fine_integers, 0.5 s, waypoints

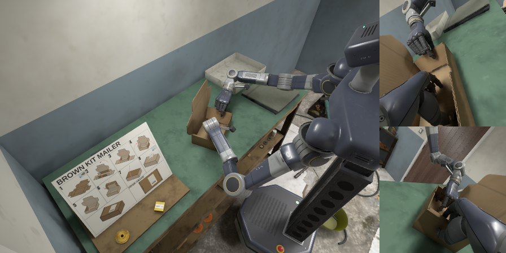R 541 -84 887, -6 40 -92, -15 90 40, 9, tips 15 29 124, 15 62 125, 6 44 72, -10 41 65, -21 39 59. L 514 60 847, 0 -1 -100, -42 91 -1, 44, tips 15 -6 124, 15 -85 125, 7 -44 73, -10 -40 65, -21 -39 58. Base. Camera 158 822 1840, 38 -56 -74, -83 -55 -1
54088,-8412,88744,2529,-30361,-6356,884,1487,2912,12434,1544,6235,12506,634,4357,7213,-958,4053,6475,-2118,3918,5857,51363,6040,84652,6764,-30660,95,4367,1451,-559,12389,1481,-8466,12480,650,-4386,7292,-957,-4025,6473,-2127,-3879,5844,0,0,0

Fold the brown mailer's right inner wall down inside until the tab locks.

54149,-8275,87325,2450,-29641,-8555,0,1601,3855,12244,1661,5662,12413,624,4349,6632,-952,4019,5948,-2025,3919,5499,51152,6280,83240,6680,-30574,-16,4322,1477,-785,12477,1506,-8523,12595,652,-4387,7303,-966,-4002,6396,-2103,-3877,5848,2,9,4
